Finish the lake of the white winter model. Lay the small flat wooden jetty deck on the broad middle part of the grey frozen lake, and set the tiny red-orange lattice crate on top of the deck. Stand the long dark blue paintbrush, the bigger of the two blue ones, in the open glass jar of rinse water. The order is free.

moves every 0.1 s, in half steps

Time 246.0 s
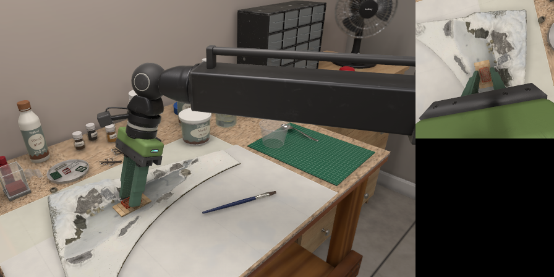C528 R450615396475595479433499574031e490552402

hold
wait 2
R500496500
R500482500e500484500
R500468500e500468500
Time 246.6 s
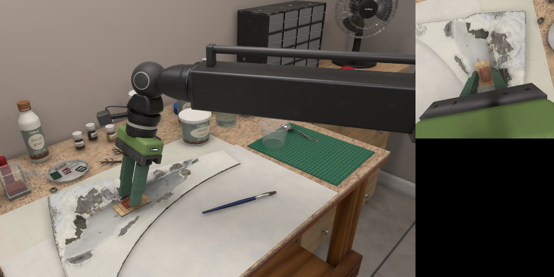C528 R450614396475595479433499574036e490551402

R500458500e500460500
R500464500e500464500
hold
hold
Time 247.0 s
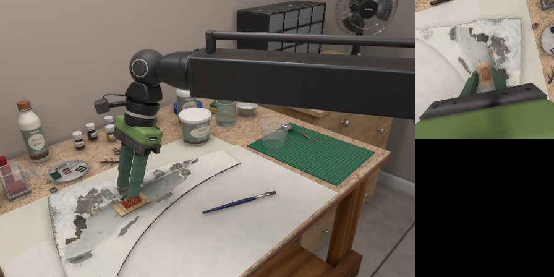C528 R450608396475595479433499574036e490545402

hold
R521506501504502496500
R545510499510506487500
R579516499518508479500
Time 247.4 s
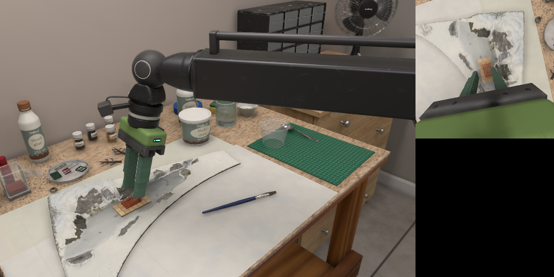C528 R453609396478596481434499575036e492545401

R602518499522510471500
R620516500525512466500
R626510500526514464500
R629502500528514463500
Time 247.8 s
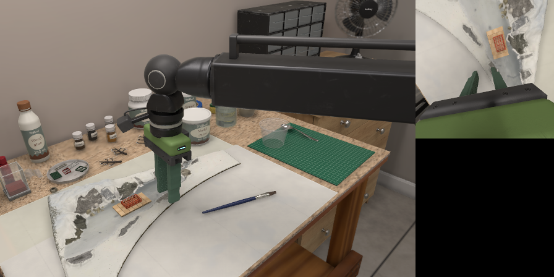C528 R475612396497600498440500580036e500545392

R630496499526512462500
R627488499525512460500
R620484497524512462500
R600480497519512466500
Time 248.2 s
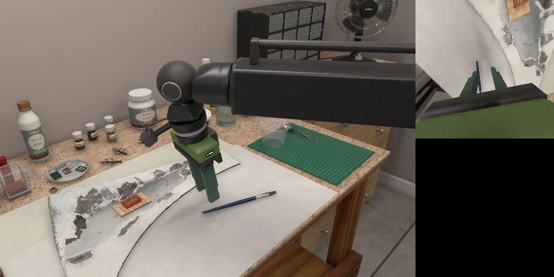C528 R494611396516598511445500584036e507545382

R581480498515510473500
R552486498510506482500
R531490500
hold
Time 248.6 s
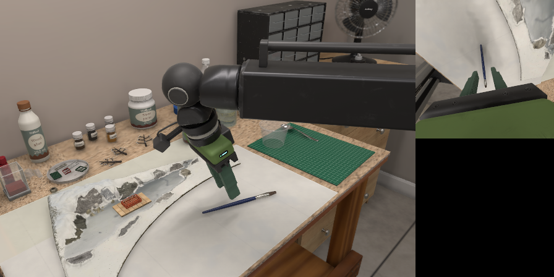C528 R505608395529594517449500586036e510545379

R504498501
hold
hold
R500506500e499506499
R500518500e499520499
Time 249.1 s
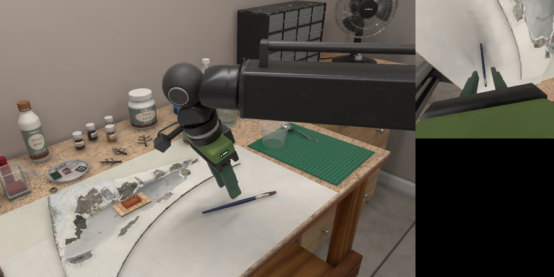C528 R505608395529594517449500586036e510545379

R500536500e499536499
R500550500e500548500
R500552500e499554499
R500542500e499542499
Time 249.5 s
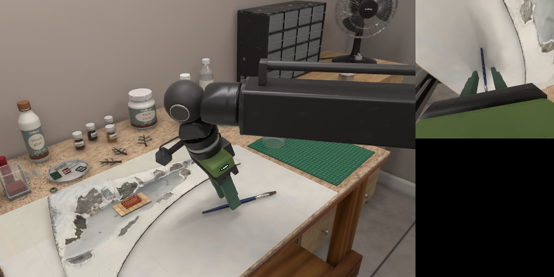C528 R505615395529594517449500586036e510552378

Re499524499
hold
hold
R500500500500500500464
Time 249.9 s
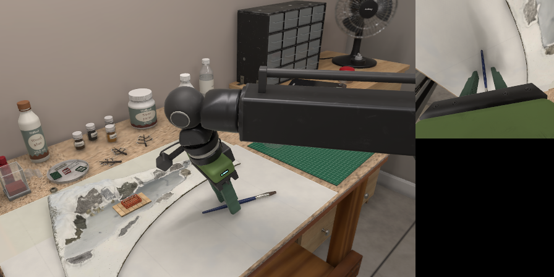C528 R505618395529594517449500586036e510555378

hold
hold
hold
hold
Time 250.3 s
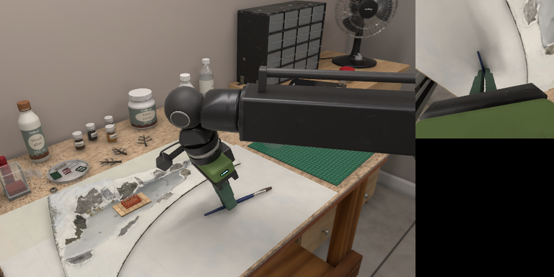C528 R505618395529594517449500586007e510555378

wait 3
R500500500
R500492500e499494499
R500480500e499480499
R500462500e499464499
R501448501e496452499
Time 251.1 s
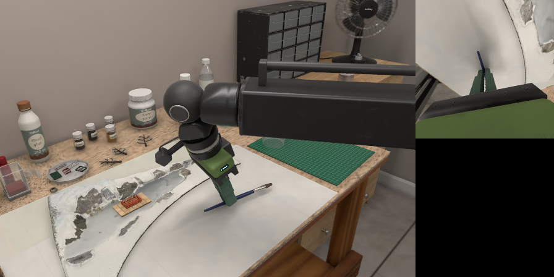C528 R505614395529594517449500586007e510552378

R501434501e491446497
R500430500e490444496
R499430501e490444496
R500432500e493444499
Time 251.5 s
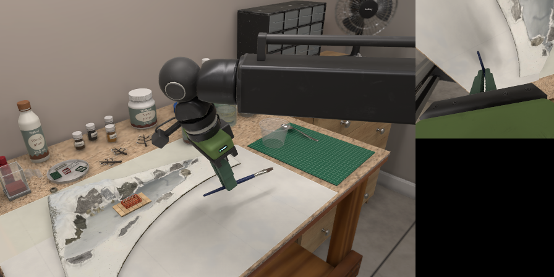C528 R505604395531593518449500586007e509542378

R501434501e497444500
R500434500e499444499
R500434500e497444500
R500434500e497444500
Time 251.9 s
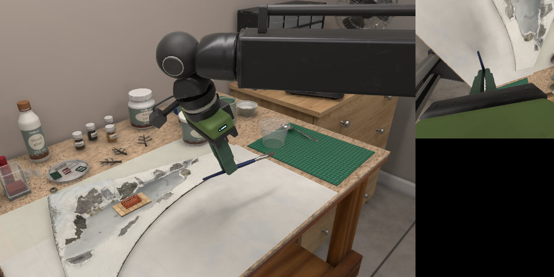C528 R505595395531593518449500586007e509532378

R500434500e499444499
R500436500e499444499
R500442500e503444503
R501456501e506454503
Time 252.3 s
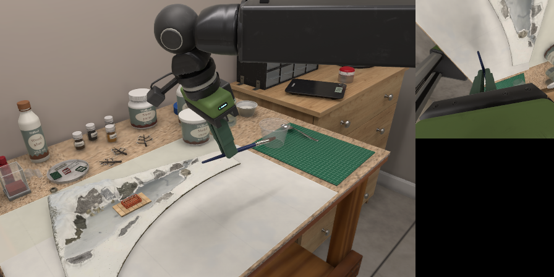C528 R505584395530594517449500586007e510522378

R501474501
hold
hold
hold
hold
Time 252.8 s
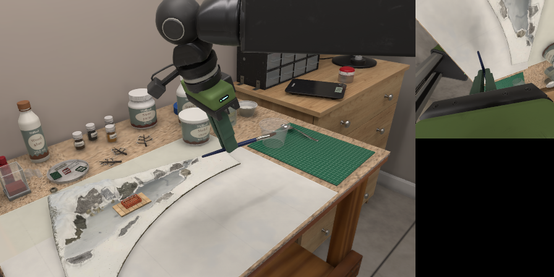C528 R506582395529594517449500586007e510519378

R499502504499506504500
R499506510494512509500
R497510523493520516500
R496514535490526521500
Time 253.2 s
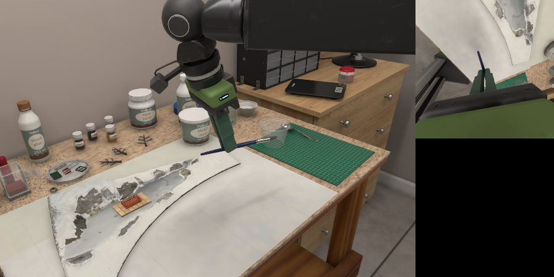C528 R505583398525596512456500590007e512519382

R496516550489530526500
R495514557489532528500
R495510565490532530500
R494506572493534530500
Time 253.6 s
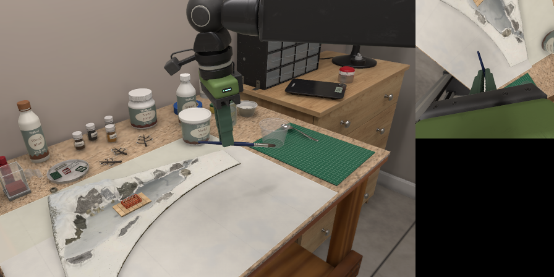C528 R504586408510599502474500597007e520519396

R495504579495534528500
R494502584496534530500
R495498588498532531500
R495494591499532530500
